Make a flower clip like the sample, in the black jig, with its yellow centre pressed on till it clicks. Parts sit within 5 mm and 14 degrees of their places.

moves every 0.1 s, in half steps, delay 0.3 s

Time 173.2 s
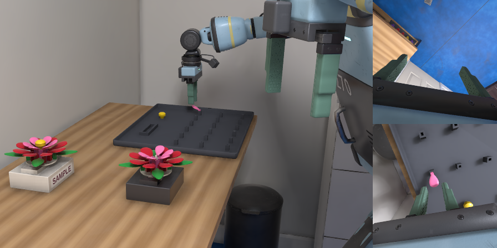C518 R507607638505600499475500403030e577535621 L532539389500600500528500404110e575517334

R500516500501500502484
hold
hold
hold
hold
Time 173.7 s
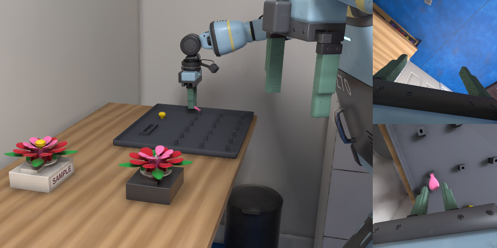C518 R507612638504600499476500403019e577537621 L532539389500600500528500404110e575517334

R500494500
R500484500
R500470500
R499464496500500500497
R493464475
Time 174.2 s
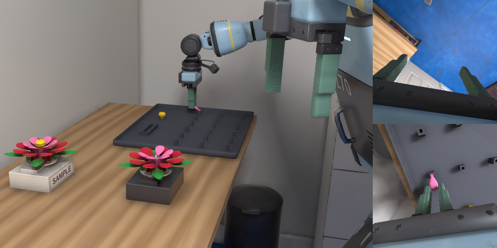C518 R507611638504600499476500403016e577536621 L532539389500600500528500404110e575517334

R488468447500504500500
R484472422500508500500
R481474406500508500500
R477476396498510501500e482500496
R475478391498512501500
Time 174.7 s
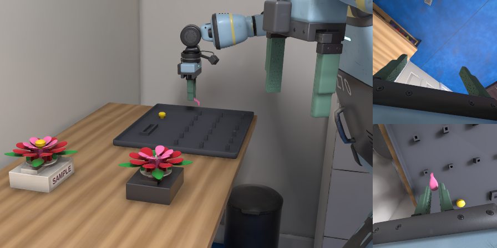C518 R505603632504600499474500403016e578534622 L532539389500600500528500404110e575517334

R477480388500512500500
R479482388500512500500
R475482389501514502500
R475484389501514502500
R476486386498512501500
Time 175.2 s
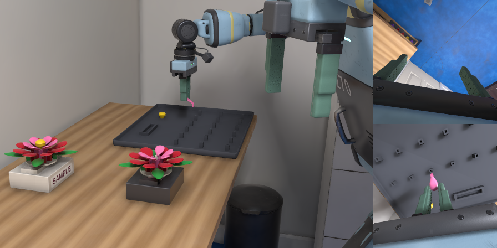C518 R499596604503600499465500406015e573535620 L532539389500600500528500404110e575517334

R476486386498512501500
R475486389501512502500e431518458
R476488386501512502500e427516451
R476488386500512500500e428518445
R477492388500512500500e428520438
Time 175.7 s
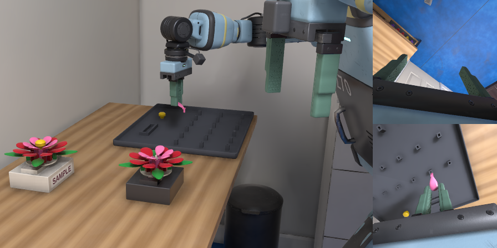C518 R492591569501600499453500412015e553543611 L532539389500600500528500404110e575517334

R474490387501512502500e430516431
R477492388501512502500e433512425
R476492386499512502500e435506420
R476496386500512500500e439490419
R476498386500512500500e442484414
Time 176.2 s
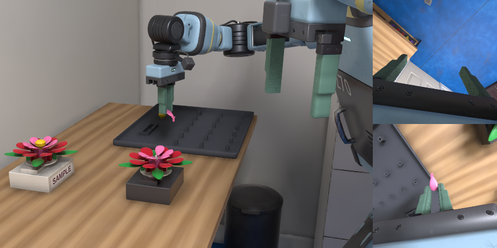C518 R486589541500600500444500417015e537547597 L532539389500600500528500404110e575517334

R475498389501512502500e451490409
R480502402501512502500
R483502418501510502500
R489508441500506500500
R492508461500504500500
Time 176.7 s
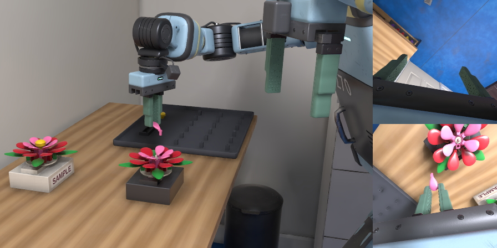C518 R479588510500600501434501425015e521546573 L532539389500600500528500404110e575517334

R495504481
hold
hold
hold
hold
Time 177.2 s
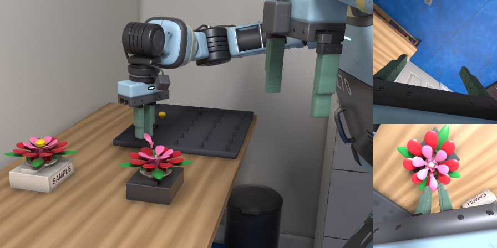C518 R476589495499600502430501429015e516546559 L532539389500600500528500404110e575517334

R502512499501500502500
R503522497502500501500
R503524497
R502518499
R500516500
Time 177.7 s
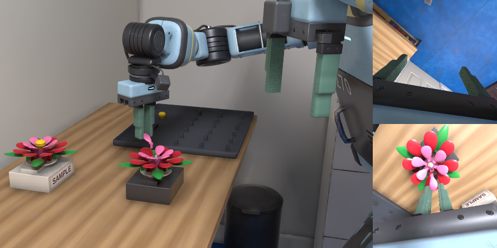C518 R476590495499600502430500429015e516547559 L532539389500600500528500404110e575517334

R498514501
R500514500
R500512500
R500508500
hold
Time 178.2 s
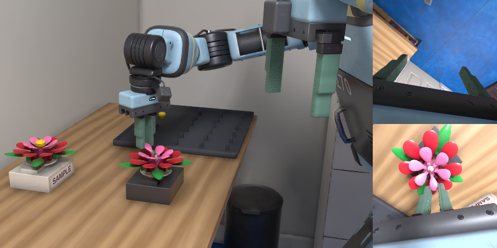C518 R476595495499600503430501429015e517549558 L532539389500600500528500404110e575517334

hold
R500500500500498500508
hold
R500500500500500500500
hold
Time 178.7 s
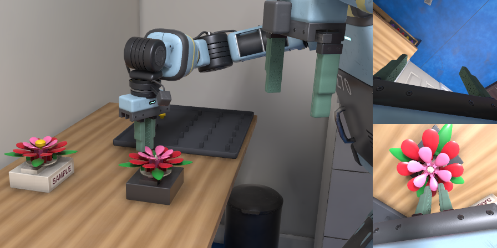C518 R476597495499600503430501429015e517550558 L532539389500600500528500404110e575517334

R500498500
R500492500
R500486500
R500478500
R502472506
R501474529500498500500e501482527
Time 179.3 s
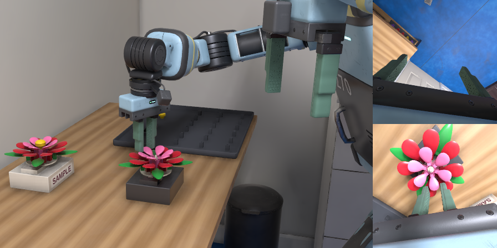C518 R476596495499600503430501428023e517550558 L532539389500600500528500404110e575517334

R500480556500496500503
R502488580500492500500
R503496597500490500500
R503504607499490498500
R504506611499488498500e543494586
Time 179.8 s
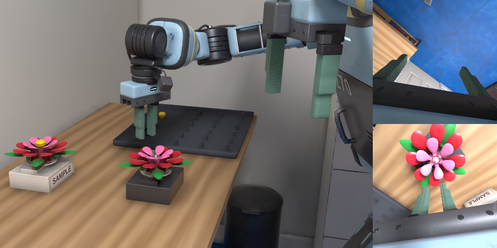C518 R476589503498600503432501427026e519546568 L532539389500600500528500404110e575517334

R503508613500486500500e549492582
R503510613500486500500e551492576
R503514613500488500503e553492569
R503516613500488500500e554492562
R503514613500486500500
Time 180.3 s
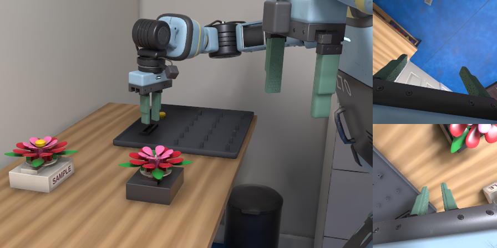C518 R477590530498600502440501420026e528545587 L532539389500600500528500404110e575517334

R505516612499486498500
R503516613499488498500
R503518613500488500500
R503518613500486500500
R502518611500486500503
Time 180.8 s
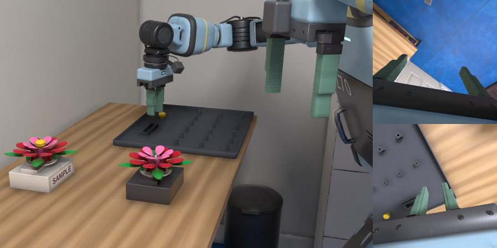C518 R478594561499600501451500413029e543543604 L532539389500600500528500404110e575517334

R502520611500488500500e530488521
R502522611500488500504e525488516
R503520613500486500500
R504524611502486499500
R503522597502488499500
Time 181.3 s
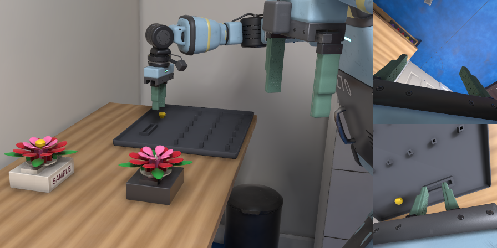C518 R479599592500600500462500408029e554541612 L532539389500600500528500404110e575517334

R502520580500490500500
R501516558501492502500
R499512537
R501506518502498499500
hold
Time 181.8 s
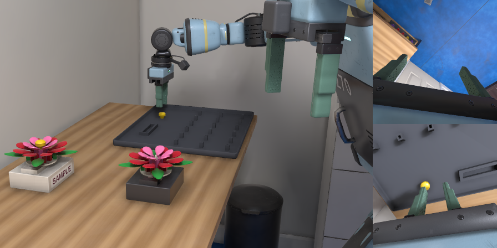C518 R480605620500600499472500404033e557541613 L532539389500600500528500404110e575517334

hold
hold
R500512500
R500524500
R500530500
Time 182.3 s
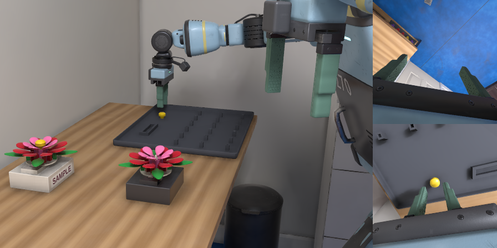C518 R481607625500600500475500403033e556542612 L532539389500600500528500404110e575517334

R500528500
R500522500
R500516500500500500478
R499510498
hold
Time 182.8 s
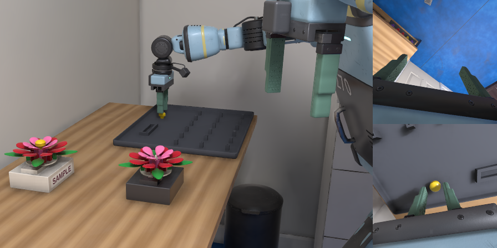C518 R481613626500600500475500403033e555544611 L532539389500600500528500404110e575517334

hold
R500500500
R500494500
R500484500
R500472500
R501464496
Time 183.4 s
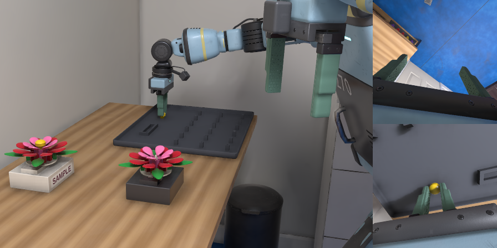C518 R481615625500600500475500403022e555545611 L532539389500600500528500404110e575517334

R501462473
R500466446e511482510
R502470421e508484508
R503472402
R502472390
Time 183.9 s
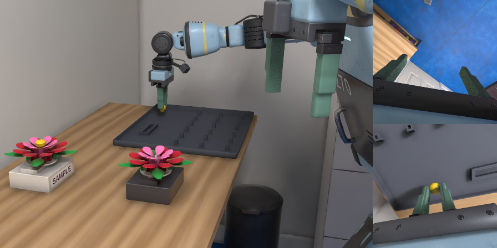C518 R481606621500600501475500403022e557541613 L532539389500600500528500404110e575517334

R501474384
R502478382
R502478382
R502480384e463502477
R502482382e457502472
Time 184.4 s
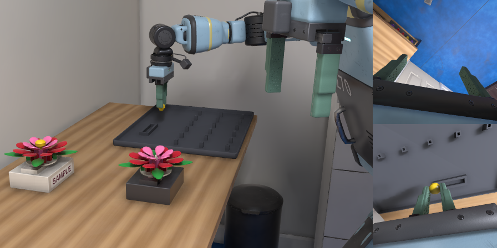C518 R481599593500600501475501403022e555541612 L532539389500600500528500404110e575517334

R503484379
R504486381
R502484382
R502484382
R502486382e442504439
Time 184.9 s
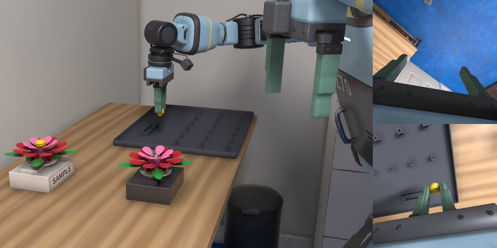C518 R482594563500600501475501403022e546542606 L532539389500600500528500404110e575517334

R502490382e443502432
R502490382e445504425
R504492381e450506418
R501492380e454504411
R502498382e459504407
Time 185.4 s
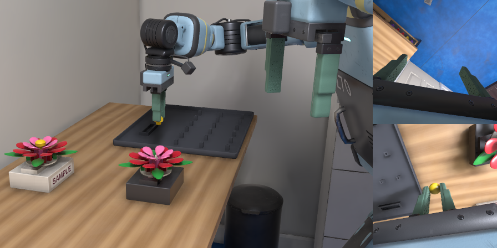C518 R482590530500600501475500403022e530545590 L532539389500600500528500404110e575517335

R504502396e467504416
R501504411e477506428
R500504436e484502446
R501506458498500499500e491500467
R501504479e498502484
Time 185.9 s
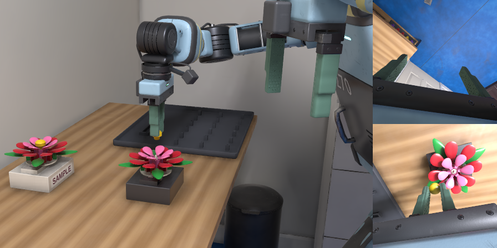C518 R483589498500600501475501403022e518546566 L532539389500600500528500404110e575517334

hold
hold
hold
R498508501
R498514501
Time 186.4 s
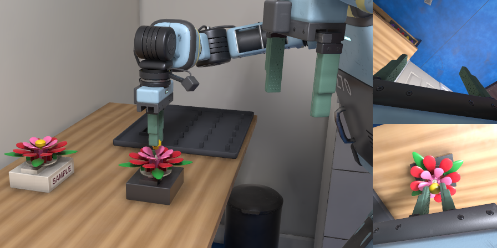C518 R483590488500600500475500403022e516546557 L532539389500600500528500404110e575517334

R500516500
R500514500
R500512500
R500512500
R500510500
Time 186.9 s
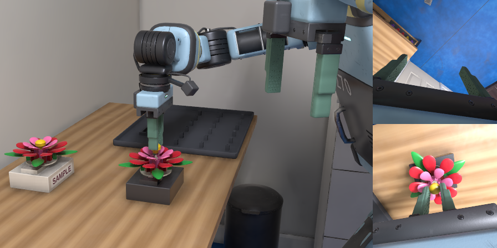C518 R483593488500600500475500403022e516548557 L532539389500600500528500404110e575517334

R500510500
R498510501
R498514501
R500520500
R501524502
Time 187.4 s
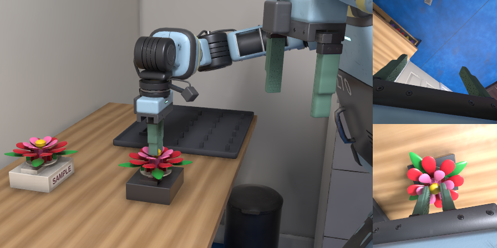C518 R483595488500600500475500403022e516549557 L532539389500600500528500404110e575517334

R499530502
R499532502502500499500
R499534502
hold
hold
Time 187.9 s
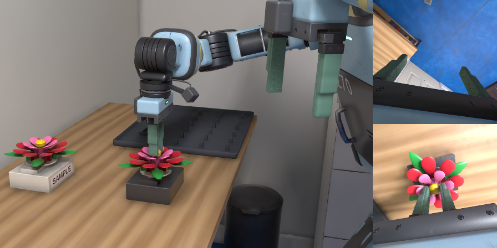C518 R483596488500600500475499403022e517549557 L533539389500600500528500404110e575517334

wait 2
R499522502
R499514502
R499506502
R501500502
R500496500
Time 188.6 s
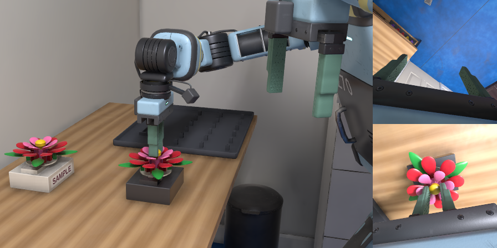C518 R483596488500600500475500403022e516550557 L532539389500600500528500404110e575517334

R500494500
R500494500
hold
hold
hold
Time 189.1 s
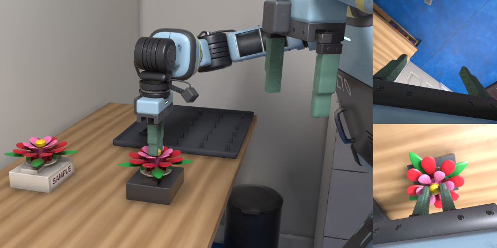C518 R483595488500600500475500403022e516549557 L532539389500600500528500404110e575517334

R500502500
R500504500
R500506500
R500504500500500500510
R500502500500500500506
hold
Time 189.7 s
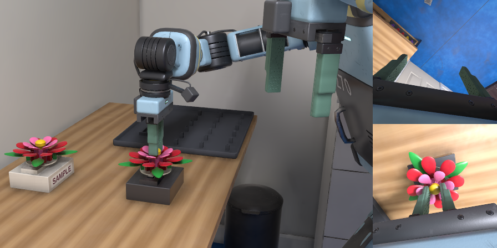C518 R483596488500600500475500403022e516550556 L532539389500600500528500404110e575517334

hold
hold
R501494502
R501484502
R500474500
R502466499500500500506
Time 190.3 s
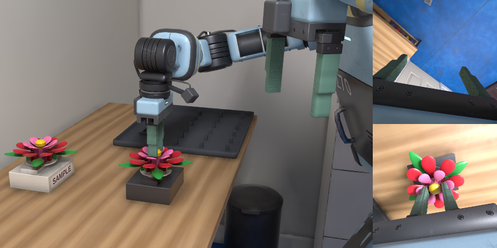C518 R483595488500600500475500403028e516549557 L532539389500600500528500404110e575517334

R508458508e495474512
R517450518500500500505e496464526
R529444532e500450541
R538440542500500500506e506442554
R544440548e512436561
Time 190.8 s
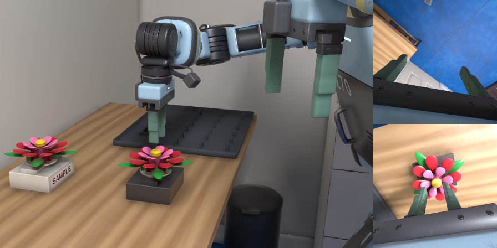C518 R484587489500600500475500403039e516546558 L532539389500600500528500404110e575517334

R549440553499500498505e518446561
R554442556e525450564
R555450558e528454561
R552462555e532464560
R546476548e529482548
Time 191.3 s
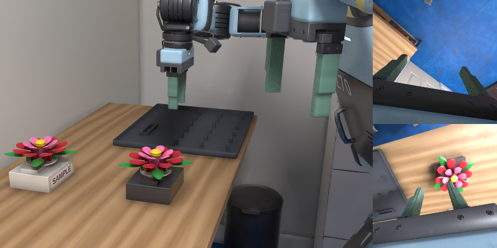C518 R495570502499600500475500403050e518531572 L532539389500600500528500404110e575517334

R532490535
R521504524
R511504512
R503502503
hold
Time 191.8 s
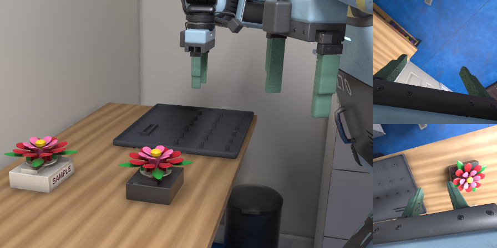C518 R507563514500600500475500403050e526523587 L532539389500600500528500404110e575517334

hold
hold
hold
hold
hold
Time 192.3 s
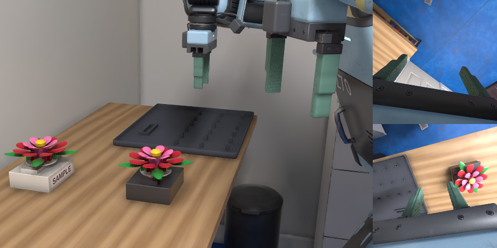C518 R508563515500600500475500403050e527524588 L532539389500600500528500404110e575517334

hold
hold
hold
hold
hold
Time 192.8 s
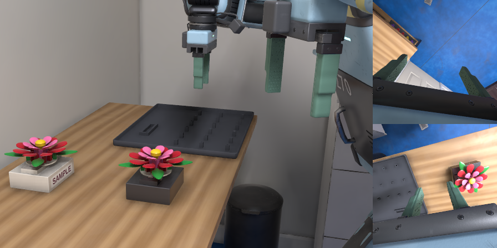C518 R508563515500600500475500403050e527524588 L532539389500600500528500404110e575517334

done
